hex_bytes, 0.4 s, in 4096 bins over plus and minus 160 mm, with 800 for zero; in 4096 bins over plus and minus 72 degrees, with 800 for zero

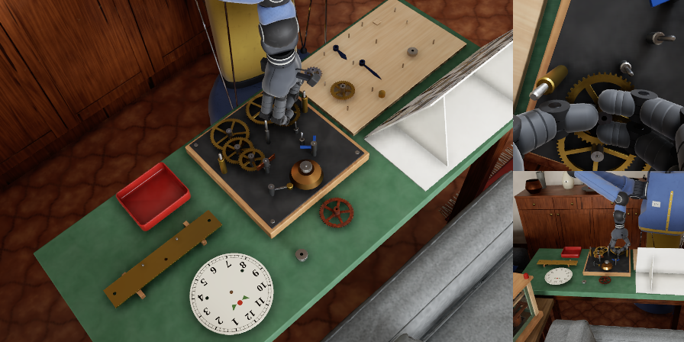R -33 1046 826, 0 100 1, -50 0 -87, 0, tips 0 -12 158, 15 9 160, -15 9 160. Camera 1929, -8 84 53, 100 10 0

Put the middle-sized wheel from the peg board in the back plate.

7F6802824800800800FF5800800800800800800800800800
